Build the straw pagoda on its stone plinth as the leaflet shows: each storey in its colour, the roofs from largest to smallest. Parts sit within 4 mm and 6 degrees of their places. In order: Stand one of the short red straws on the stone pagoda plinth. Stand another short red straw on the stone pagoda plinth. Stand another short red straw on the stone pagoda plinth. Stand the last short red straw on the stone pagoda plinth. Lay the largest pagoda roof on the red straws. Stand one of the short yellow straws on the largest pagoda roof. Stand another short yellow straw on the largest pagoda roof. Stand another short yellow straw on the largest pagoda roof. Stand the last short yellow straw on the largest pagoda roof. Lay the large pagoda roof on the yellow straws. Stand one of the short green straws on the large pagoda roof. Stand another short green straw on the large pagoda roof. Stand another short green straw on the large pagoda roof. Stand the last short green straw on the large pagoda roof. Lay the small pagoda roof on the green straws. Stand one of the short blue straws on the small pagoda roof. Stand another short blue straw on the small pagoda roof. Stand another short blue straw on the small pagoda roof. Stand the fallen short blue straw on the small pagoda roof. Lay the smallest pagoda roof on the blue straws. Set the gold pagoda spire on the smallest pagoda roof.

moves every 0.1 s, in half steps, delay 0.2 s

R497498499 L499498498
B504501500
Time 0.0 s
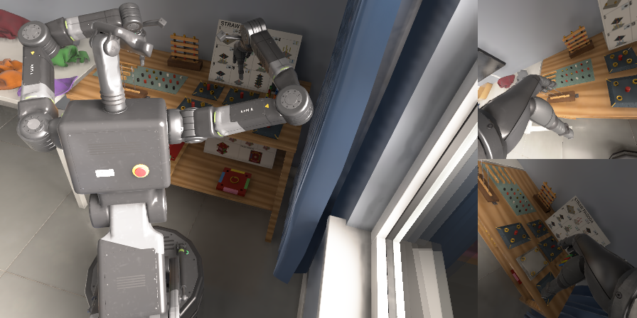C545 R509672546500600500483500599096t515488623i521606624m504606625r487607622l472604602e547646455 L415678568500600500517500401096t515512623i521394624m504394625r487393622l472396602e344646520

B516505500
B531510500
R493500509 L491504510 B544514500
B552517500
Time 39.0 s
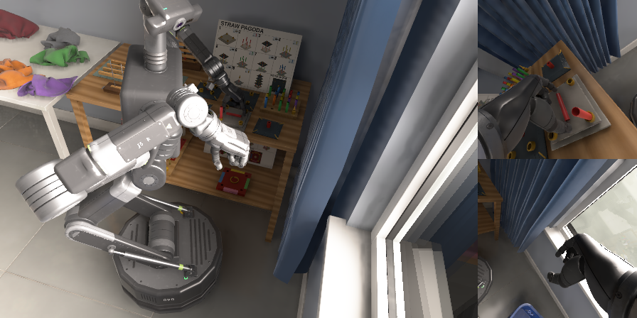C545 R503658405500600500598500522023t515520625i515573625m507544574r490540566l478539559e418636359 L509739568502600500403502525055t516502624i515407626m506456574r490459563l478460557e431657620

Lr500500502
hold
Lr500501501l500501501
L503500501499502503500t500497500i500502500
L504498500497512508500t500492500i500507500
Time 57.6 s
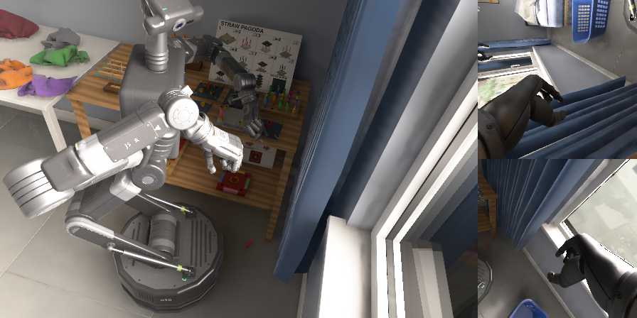C545 R498658400500600500599500514023t515520625i515573625m507544574r490540566l478539559e410636361 L536719502569563465548496588013t513474625i520440628m506452586r490459561l479460555e481686607

Lm500499502 B507498426
Li500498500m500499502 B507498424
Lm500499502 B508499421
Lm500499502 B508499421
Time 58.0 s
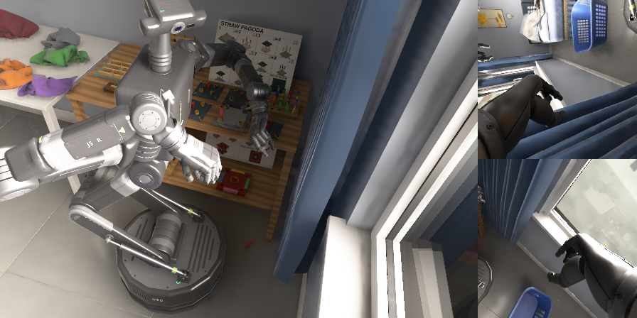C545 R484658391500600500600500495023t515520625i515573625m507544574r490540566l478539559e390636369 L541719483561563453564496577016t514474625i520436629m506451589r490459561l479460555e507686597

Li500497500m500499502 B508498422
Li500497500m499499502 B507498425
Li500496501m499498502 B507498431
Li500496501m500498502 B506499438
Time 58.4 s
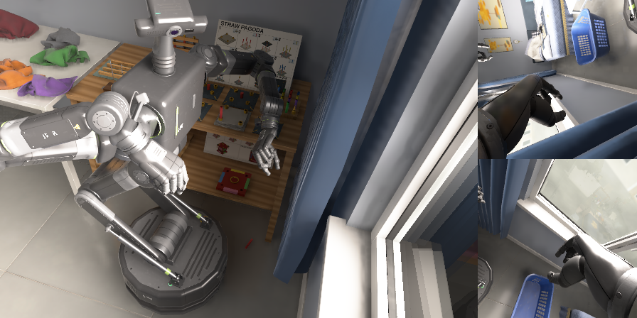C545 R465658383500600500596500472023t515520625i515573625m507544574r490540566l478539559e368636383 L542719460549563440580496560017t514474625i520434629m506450591r490459561l479460555e536686578

Li500496500m500498502 B505499448
Li500498500 B504499459
Li500498500m500498502 B503499469
Li500498500m500498502 B502500481
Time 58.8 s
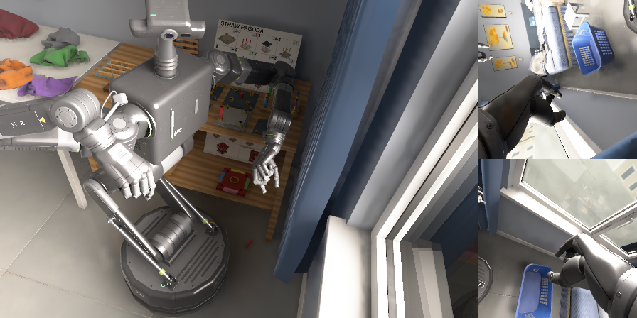C545 R449659380500600500589500455023t515520625i515573625m507544574r490540566l478539559e354636398 L539719441537564432590495544021t514474625i521428629m505448593r490459561l479460555e554686559

Lm500498502
Lm500498502
Li500498500m500498502
Li500498500m500498502
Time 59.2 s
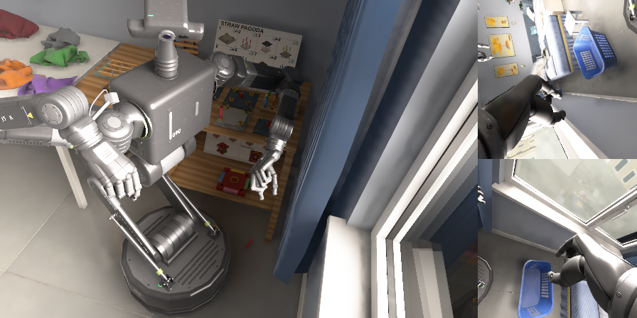C545 R443658379500600500586500449023t515520625i515573625m507544574r490540566l478539559e350636404 L537719434532564430592495538021t514474625i520431629m505445596r490459561l479460555e560686551

Lm500498502
Li500498500m500498502
Li500498500m500498502
Lm500498502
Li500498500m500498502
Li500498500m500498502
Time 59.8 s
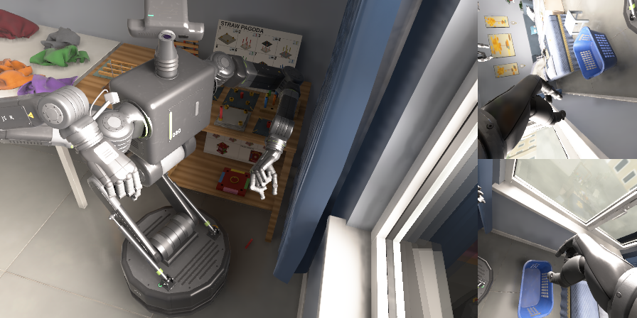C545 R443658379500600500586500449023t515520625i515573625m507544574r490540566l478539559e350636403 L537719435532563430592495538021t514474625i520434629m505441600r490459561l479460555e560686551

Lm500498502
L502502499i500498500m500498502
L502508495503500501500i500498500m500498502
L502522489507498502500i500498500m500498502e501520480
L504536481514494503500i500498500m500498502e498536467
L503550475519492504500i500498501m500498502e496550455
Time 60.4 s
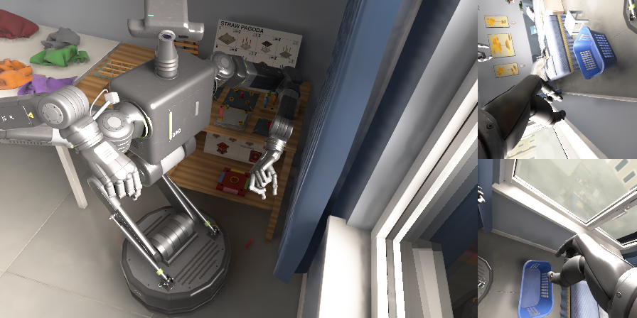C545 R443658379500600499586500449023t515520625i515573625m507544574r490540566l478539559e350636403 L537720435532564430592495538021t514474625i520438628m505438604r490459561l479460555e560686551

L501560470523488504500i500498501m500497502e490560444
L500572466527484505500e482572434
L497578465531478508500i500498500m500497502e471578428
L491586465534474511500m500497502e458584424
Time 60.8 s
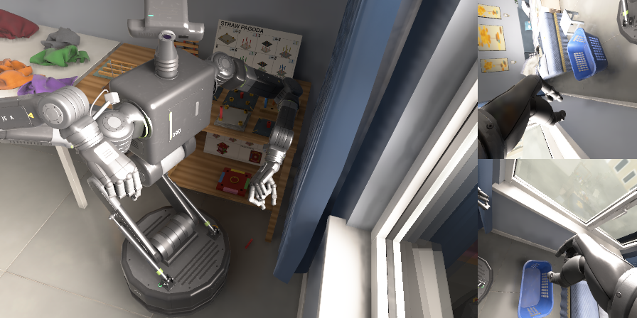C545 R444659379500600500586500449023t515520625i515573625m507544574r490540566l478539559e350636403 L537730430534573441590493543022t514474625i520437628m505435606r490459561l479460555e559696542

L484584468534468511500i500498500e446584424
L475586473537464512500i500498501m500497501e432584423
L468582482539462513500i500498501m500497501e423578426
L460574490540460515500m500497501e416568431
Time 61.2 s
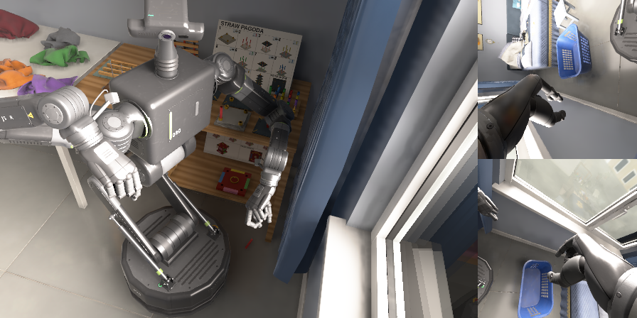C545 R443658379500600499586500449023t515520625i515573625m507544574r490540566l478539559e350636403 L535748424537587466582487556023t514474625i520440628m505432608r490459561l479460555e551713526

L452566497539460513500i500498500m500497501e414560436
L448558503537462512500m500497501e415548444
L449546506534468511500i500498501m500497501e423536454
L454534509530472510500i500498501m500497501e431526460
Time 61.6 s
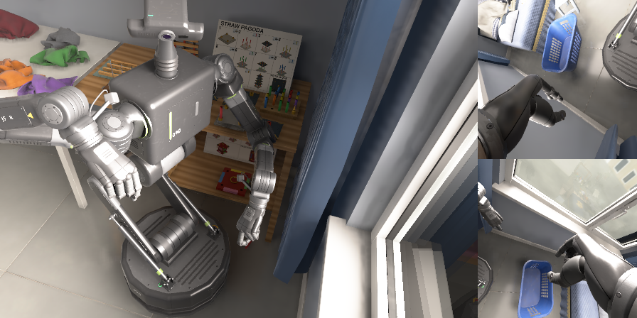C545 R443659379500600500586500449023t515520625i515573625m507544574r490540566l478539559e350636403 L527765423532595502565476572025t514474625i520439628m505428609r490459561l479460555e534728512

L460524509524478508500m500497501e444520470
L472514506517484506500i500498500m500497501e462512478
L486506503m500497501e481506488
L496502501503498501500i500498501m500497501
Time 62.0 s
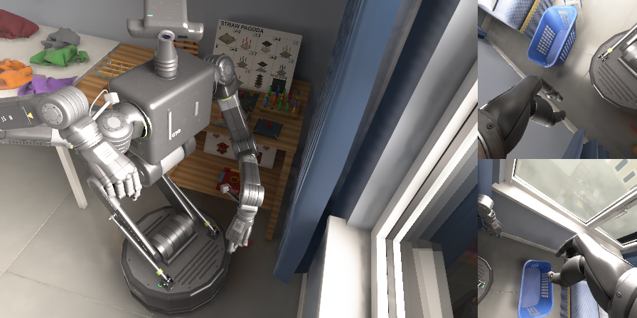C545 R443659379500600500586500449023t515520625i515573625m507544574r490540566l478539559e350636403 L516773425521593529552464578027t514474625i520438628m505425611r490459561l479460555e520734504

Li500498501m500497501
Lm500497501
L503500501i500498500m500497501
L503502501m500497501
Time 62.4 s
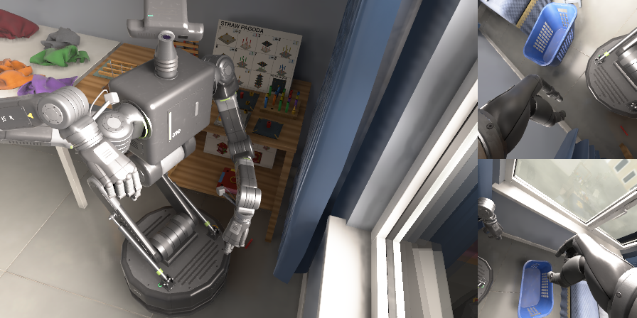C545 R443659379500600500586500449023t515520625i515573625m507544574r490540566l478539559e350636403 L514774426519592533549462578029t514474625i520438628m505421612r490459561l479460555e517735502

R504506500e500512496 L501508502i500498501m500497501e504506499
R504516500e503526492 L500518500i500498501m500497501e508516499
R506528498e505540492 L502528499m500497501e510530498
R506536498501500502500e506550493 L502536499501500502500i501498500m500497501e510540498
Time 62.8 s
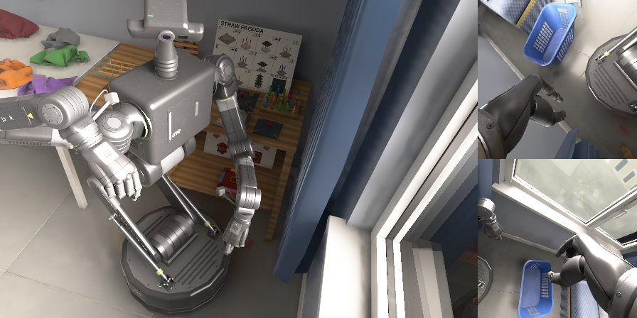C545 R443659379500600499586500449023t515520625i515573625m507544574r490540566l478539559e350636403 L514774426519592533550462578030t514474625i520440628m505417613r490459561l479460555e517735502

R504546500e507558495 L501548502m500497501e510548498
R504552500e504564500 L501554502i500498500e511550500
R504550500e505562502 L501552502i500498501m500498501e511550500
R504544500e507558502 L503544501i500498501e510550498
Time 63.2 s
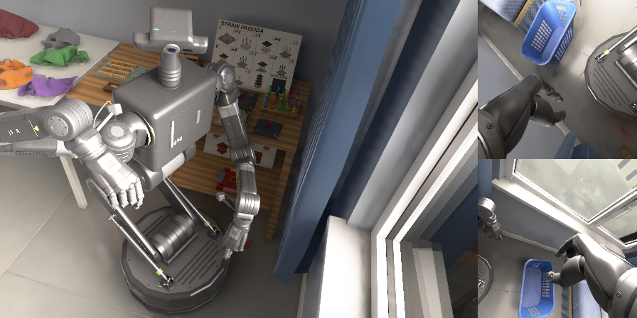C545 R444667379499600500586501449023t515520625i515573625m507544574r490540566l478539559e351646401 L514782426518592534550462578032t514474625i520440628m505413615r490459561l479460555e519743502

R504540499501500502500e509556501 L502542499e509550496
R504542499e509558501 L500544500i500498500m500499501e509552495
R504542499e509560501 L501544502501500502500i500498500e509552496
R504540500e509560501 L503542501i500498500m500499501e509552496
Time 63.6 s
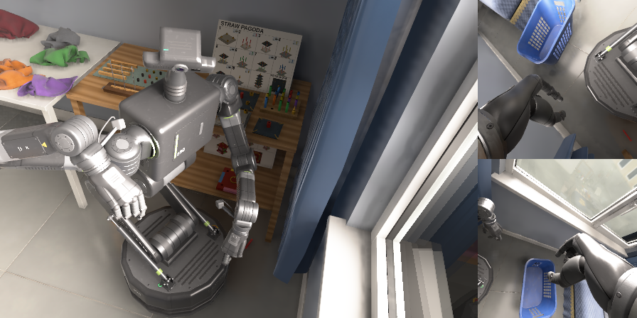C545 R444677379499600500586501449023t515520625i515573625m507544574r490540566l478539559e353659402 L514793426518592534550462578033t514474625i520439628m505412616r490459561l479460555e521753502

R503542501e510560503 L502542499i500498501m500499501e509552495
R503540501e510560503 L500540500i500498501m500499501e509552495
R503542501e511562500 L501544502m500499501e509554495
R503540501e513560500 L503540501i500498500m500498501e509554495
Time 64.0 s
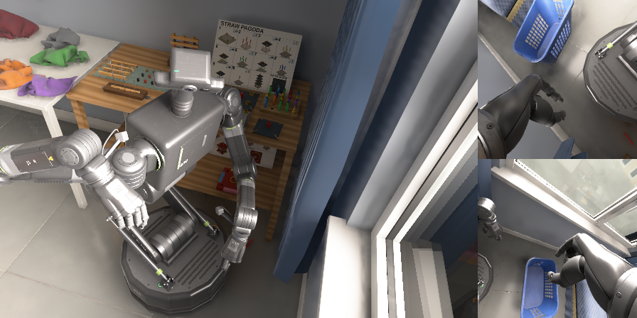C545 R444686378499600500586501449023t515520625i515573625m507544574r490540566l478539559e355671402 L514802426518592534550462578033t514474625i520442628m505410617r490459561l479460555e523764502

R503538501e513560501 L501540502i500498500e509556495
R503538501e515562501 L500538500i500498501e510556492
R502540499e515564499 L500542500i500498501m500499501e510558492
R503544501e516568498 L502544499m500499501e510558492
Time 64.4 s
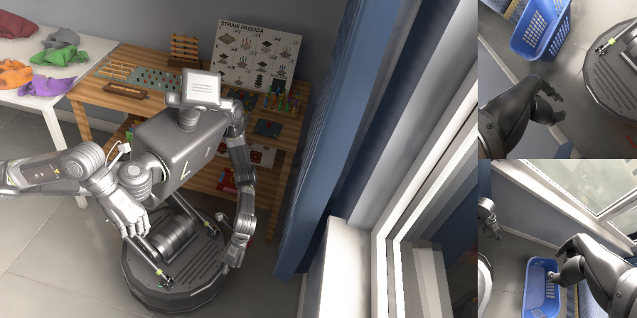C545 R445695378499600500586501449023t515520625i515573625m507544574r490540566l478539559e357684403 L514811426518592534550462578034t514474625i520442627m505408618r490459561l479460555e525776501

R501540502e516566498 L501542502i500498500m500499501e510560492
R501540502e516568496 L501542502i500498500m500498501e510560492
R501538502e518568496 L503540501i500498501e511560489
R499538503e517568494 L502538499i500498501m500498500e511562489
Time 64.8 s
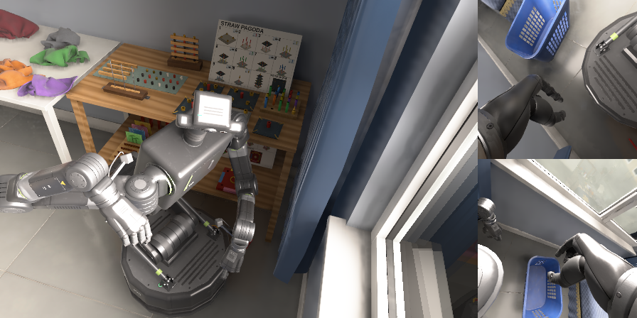C545 R445704378499600500586501449023t515520625i515573625m507544574r490540566l478539559e360698403 L513820426518592534550462578035t514474625i520442628m505407619r490459561l479460555e527788500

R497538503e519568493 L502536499m500498500e512562487
R498532505500500500500e520566490 L500530500499500498500i500498500e511562485
R498520505499500498500e517552489 L502518499i500498500e513554482
R498508505e511534489 L502506499499500498500i500498501m500499501e510532486
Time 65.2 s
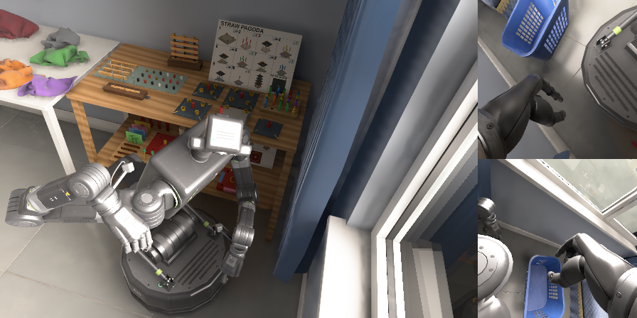C545 R444713378499600500586501449023t515520625i515573625m507544574r490540566l478539559e364712401 L514829426518592534550462578036t514474625i520441628m505405620r490459561l479460555e530801498

R495500504e503514492 L502498499i500498501
Re500504494
Li500498500m500499501
Li500498500
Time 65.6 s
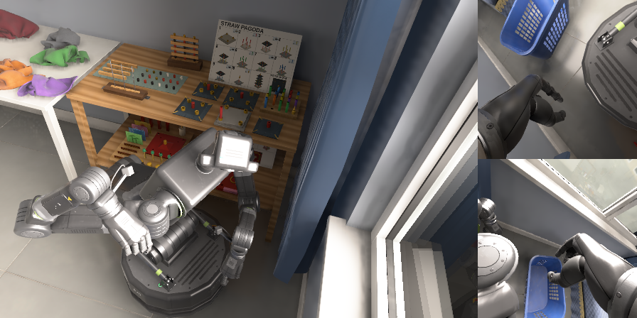C545 R444716379500600500586500449023t515520625i515573625m507544574r490540566l478539559e366720400 L514831426519592533549462578037t514474625i520440628m505403621r490459561l479460555e532808496

R503500501 Li500498501m500499500
L502506499500498500500t501496500i496495499m500538486r500501505l500501504
L503522492499492498500t502501500i496486499m501554458e517496504
L506540487499486498500t501502500i497490498e530492506
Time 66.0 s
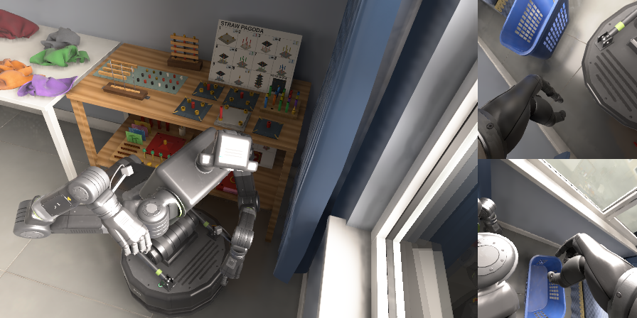C545 R444716379500600500586500449023t515520625i515573625m507544574r490540566l478539559e366720399 L514831426519592534549461578037t514474625i520442627m505402621r490459561l479460555e532808496

L509552484497482499500i498494499m501516473e535490508
L512556487497480499500m501503492e518496513
L514562492497478497500e498502518
L515568501499476496500m500501498
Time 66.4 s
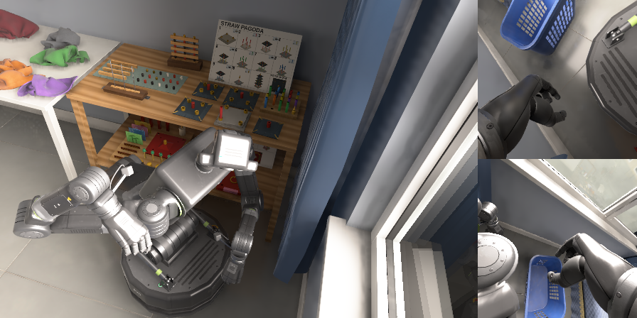C545 R444716379500600500586500449023t515520625i515573625m507544574r490540566l478539559e366720399 L515838423517592535542461582016t515475625i516432626m506455581r490460566l479461559e536807497

L518572508499474496500m500501498
L521574516497474497500m500501498
L523576528497472497500m500501498e470506545
L526576535497470497500m500500498e469504548
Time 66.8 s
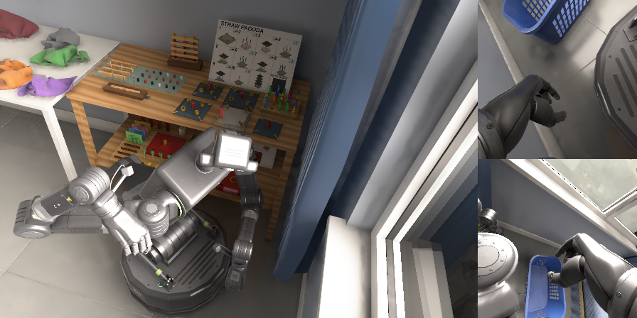C545 R444716379500600500586500449023t515520625i515573625m507544574r490540566l478539559e366720399 L519852423513592537527461588016t515475625i515432626m506456578r490460566l479461559e535807501

L527574543497470497500
L532572550499470496500m500500499
L532570556499470496500m500500499
L533568560498468494500
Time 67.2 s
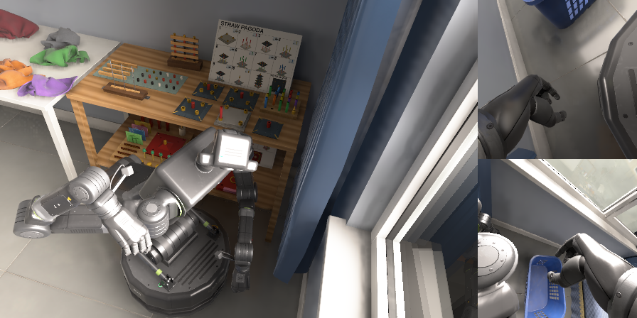C545 R444716379500600500586500449023t515520625i515573625m507544574r490540566l478539559e366720399 L524868429507592537507462592016t515475625i515432626m506457575r490460566l479461559e529808511

L535566566496466495500
L537564569496466495500
L538564573499466496500
L536560572499466496500
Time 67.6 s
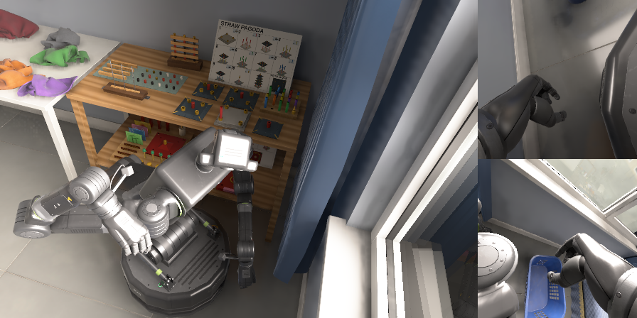C545 R444716379500600500586500449023t515520625i515573625m507544574r490540566l478539559e366720399 L530883442501593537484463592016t515475625i515432626m506457575r490460566l479461559e526807521

L540560577498466494500
L538556578498466494500
L538554578499468496500
L538554578499466496500
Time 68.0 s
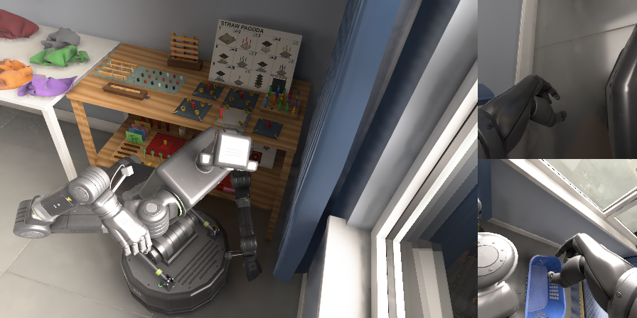C545 R444716379500600500586500449023t515520625i515573625m507544574r490540566l478539559e366720399 L538896457494593535461465585016t515475625i515432626m506457575r490460566l479461559e521805529

L538550578498468494500
L532550580499468496500
L530546580499468496500
L523544579499468496500
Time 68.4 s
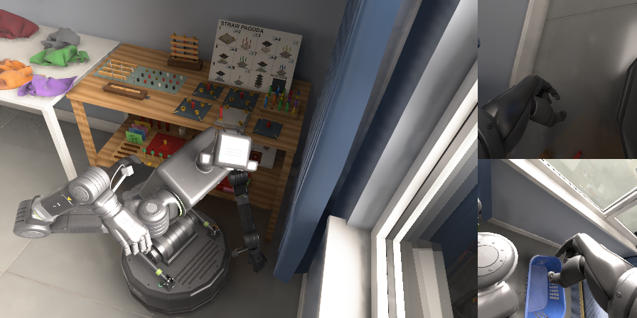C545 R444716379500600500586500449023t515520625i515573625m507544574r490540566l478539559e366720399 L546907473489594532441467574016t515475625i515432626m506457575r490460566l479461559e518804533

L519540578498470494500
L512536577499472496500
L504530578499472496500
L498524574499474496500
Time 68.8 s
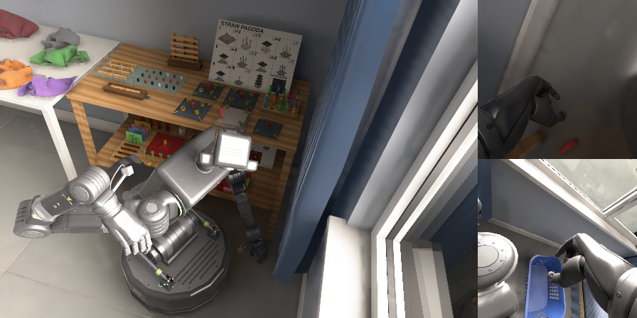C545 R444716379500600500586500449023t515520625i515573625m507544574r490540566l478539559e366720399 L551917489484595528425470559016t515475625i515432626m506457575r490460566l479461559e514804534

L486520571499476496500
L485516568499476496500
L479512563499478498500
L480508555499480498500e473498502
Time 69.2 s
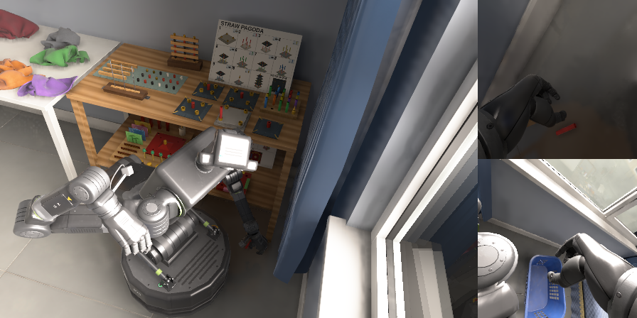C545 R444716379500600500586500449023t515520625i515573625m507544574r490540566l478539559e366720399 L550922505481595524415472544016t515475625i515432626m506457575r490460566l479461559e509804534

L478506549501482497500e472498500
L480504537501486497500
hold
L498500505
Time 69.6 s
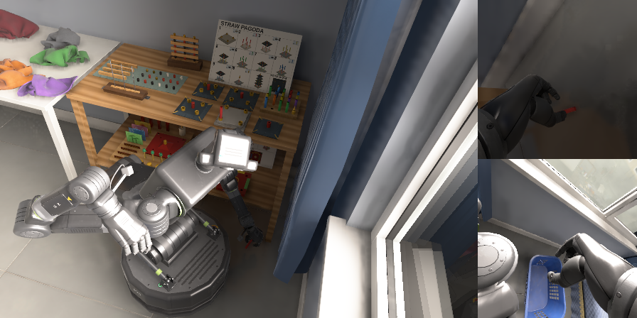C545 R444716379500600500586500449023t515520625i515573625m507544574r490540566l478539559e366720399 L546925517479596520408474531016t515475625i515432626m506457575r490460566l479461559e502803535

hold
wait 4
L497498499
hold
hold
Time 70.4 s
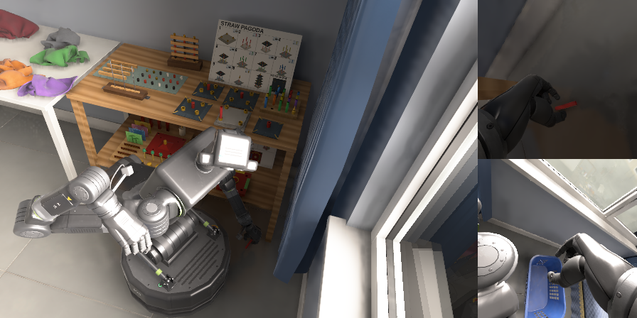C545 R444716379500600500586500449023t515520625i515573625m507544574r490540566l478539559e366720399 L545925519480596520407474528016t515475625i515432626m506457575r490460566l479461559e501803534

hold
L503510503501496497500t500497499i500503499
L502522506505492496500t501492498i501508498m500500498r500500499l500500499
L503528507506490493500t500497499i500503499m500500499r499500500l501500500
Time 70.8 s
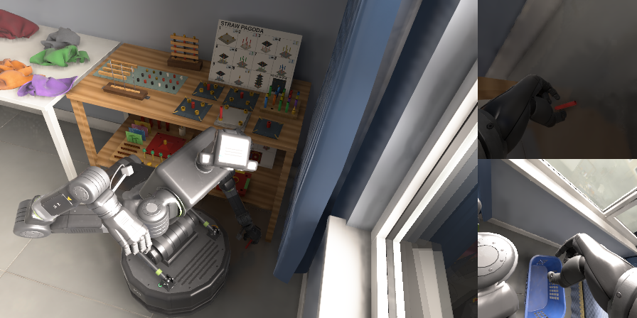C545 R444716379500600500586500449023t515520625i515573625m507544574r490540566l478539559e366720399 L544925519480596520407475528016t515475625i515432626m506457575r490460566l479461559e500803534

L500528506507490495500t500495499i500505499m500500498r500500498l501500499
L501528508506494498500t500497500m500500497r500500497l501500497
L496528501502498499500
L493524498t500505501i499495501m500500502r500500502l500500502
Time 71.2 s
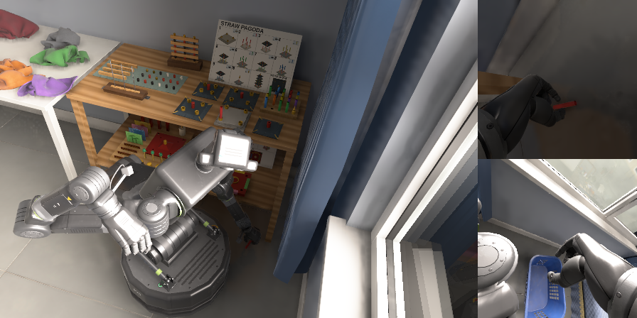C545 R444716379500600500586500449023t515520625i515573625m507544574r490540566l478539559e366720399 L545931521481596522405477520007t515469623i516438624m506457573r490460564l479461558e499807522

L489518493499500503500m500500502r500500502l500500502
L497512497t500505501m500500502r500500502
L500508500m500500502r500500501l500500501
L502504499
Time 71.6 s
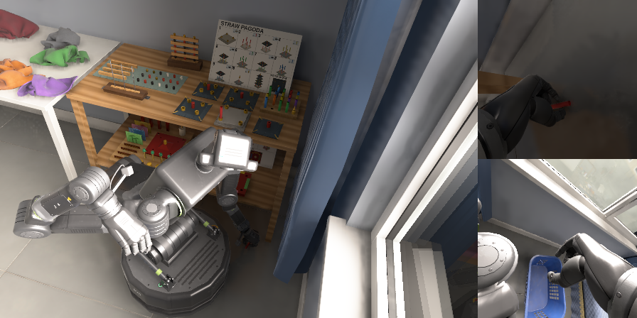C545 R444716379500600500586500449023t515520625i515573625m507544574r490540566l478539559e366720399 L543935520481596522405476521011t515472624i515435625m506457573r490460565l479461559e506810508

Li500498501
Li500497501
Li500496501
Lt500497500i500499501
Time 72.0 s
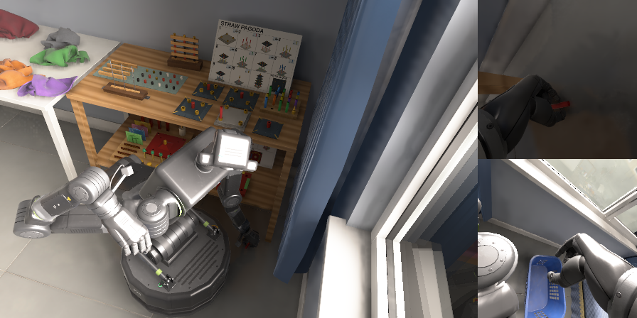C545 R444716379500600500586500449023t515520625i515573625m507544574r490540566l478539559e366720399 L544936520481596522405477520011t515473624i515436625m507457575r490460566l479461559e510810506

L496502501499500496500t500494500i500502501
L494502502496500491500
L494502502497498493500t500495500i500503501
Lt500496500i501504500
Lt500496500i501505500
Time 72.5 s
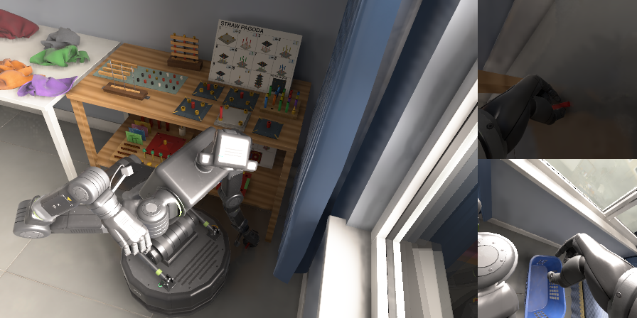C545 R444716379500600500586500449023t515520625i515573625m507544574r490540566l478539559e366720399 L544936520486597521404482521005t515468624i515438625m507457575r490460566l479461559e511810506

L494502502501500502500t500495500i501506500
Lt500495500i501506500
Lt500498499i501504499
Lt500494498i501507497m500500498r500499499l500500499
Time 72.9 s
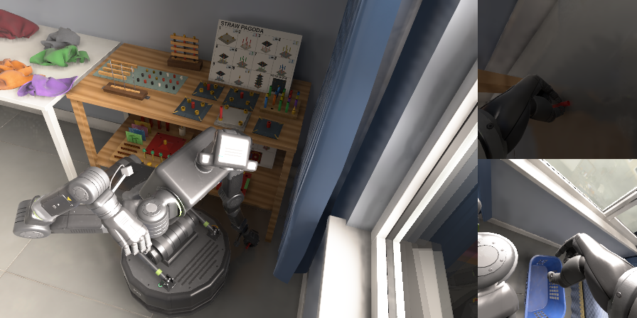C545 R444716379500600500586500449023t515520625i515573625m507544574r490540566l478539559e366720399 L544936520487597521404483521000t515464625i516441626m506457575r490460566l479461559e512810506

Lt501493497i502509496m500500497r500500497l501500497
Lt501492498i502510497m500500497
L496496506m500500497r500500497
L498490505i501508498m500500497r500500497l500500498
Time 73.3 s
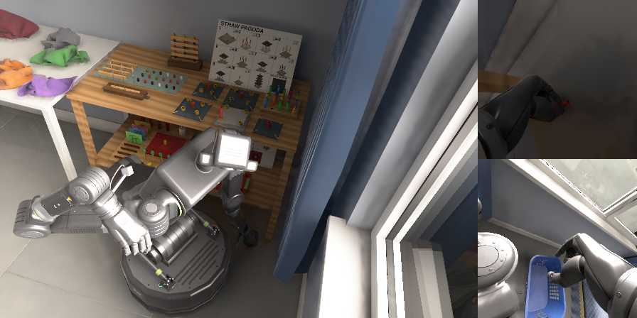C545 R444716379500600500586500449023t515520625i515573625m507544574r490540566l478539559e366720399 L544936520487597521404482521000t515463624i516443625m507457572r490460564l479461558e512810506

L498484507m500500497l500500498
L501482504t501494498m500500497r500500497l500500498
L501478504i500503499m500500497l500499498
L504474500i501504499m500500497r499499498
